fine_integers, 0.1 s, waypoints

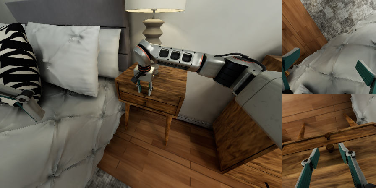R 812 -242 79, 20 -12 -97, 71 71 6, 56. L 582 208 269, 0 0 -100, 0 100 0, 144. Camera 366 -33 450, 72 -30 -62, -38 -92 0
81217,-24194,7948,11232,26878,-484,5574,58241,20767,26935,-27,31416,8,14400

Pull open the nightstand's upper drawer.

81952,-25034,4448,11228,26875,-479,5570,58307,20701,26893,-25,31412,-5,14400
